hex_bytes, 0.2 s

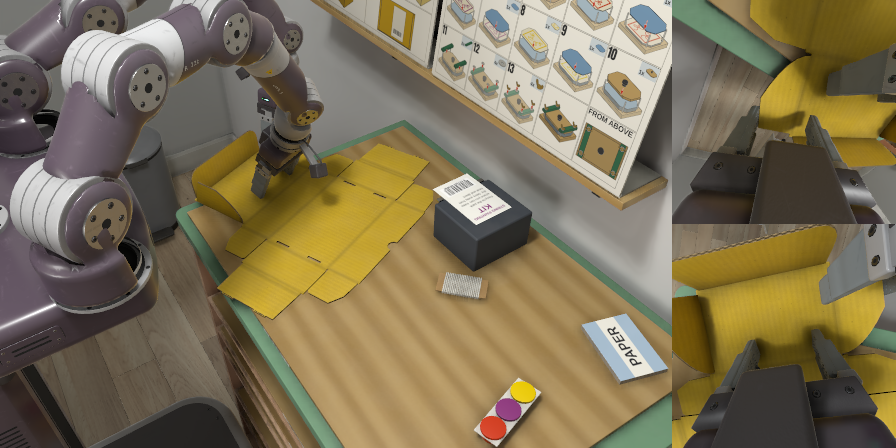R -170 786 1019, -34 91 25, 59 0 81, 76. L -159 780 1135, -10 98 -14, -58 -17 -79, 67. Base. Camera 814, -4 67 74, 100 6 0

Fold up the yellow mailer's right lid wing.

8008008008008008003027FD87D76A8348077F9541800800800
